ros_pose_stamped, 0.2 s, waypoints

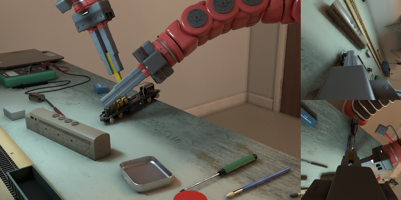R 596 -253 944, -19 35 -92, -40 83 39, 10. L 654 -185 899, 79 -22 -57, 43 -45 78, 0. Camera 991 447 1140, -54 -78 -32, -82 58 -3
right_pose: {position: {x: 0.5963, y: -0.2531, z: 0.9441}, orientation: {x: 0.218, y: -0.955, z: -0.193, w: 0.053}}
right_gripper: {position: 0.0099}
left_pose: {position: {x: 0.6539, y: -0.1852, z: 0.8991}, orientation: {x: 0.782, y: 0.416, z: 0.335, w: 0.321}}
left_gripper: {position: 0.0000}

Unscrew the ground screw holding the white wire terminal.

right_pose: {position: {x: 0.5931, y: -0.2546, z: 0.9435}, orientation: {x: 0.218, y: -0.955, z: -0.193, w: 0.053}}
right_gripper: {position: 0.0005}
left_pose: {position: {x: 0.6539, y: -0.1851, z: 0.8978}, orientation: {x: 0.782, y: 0.421, z: 0.330, w: 0.320}}
